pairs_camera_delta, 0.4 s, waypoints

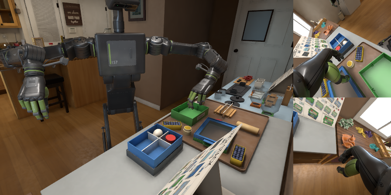R -377 59 593, -3 89 46, 29 45 -85, 17, tips 15 31 125, 24 63 125, 6 63 125, -10 41 66, -21 39 60. L 252 36 813, -5 92 38, 81 -19 55, 60, tips 15 -10 124, 24 -85 126, 6 -84 125, -10 -40 66, -21 -39 59. Base. Camera 512, 0 -92 -40

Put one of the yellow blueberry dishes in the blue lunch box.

R: position x=+0 y=+0 z=+0 thumb thumb_x=+0 thumb_y=+0 thumb_z=+0 middle middle_x=+0 middle_y=+0 middle_z=-1 ring ring_x=+0 ring_y=+0 ring_z=+0 little little_x=+0 little_y=+0 little_z=+0 | L: position x=-41 y=+27 z=+3 rotation rx=+0.9 ry=-23.5 rz=-11.8 grip=+1 thumb thumb_x=+0 thumb_y=+1 thumb_z=+0 index index_x=+0 index_y=+0 index_z=+0 middle middle_x=+0 middle_y=+0 middle_z=+0 ring ring_x=+0 ring_y=+0 ring_z=+0 little little_x=+0 little_y=+0 little_z=+0 | base forward=+0 left=+0 turn_left=+0.0
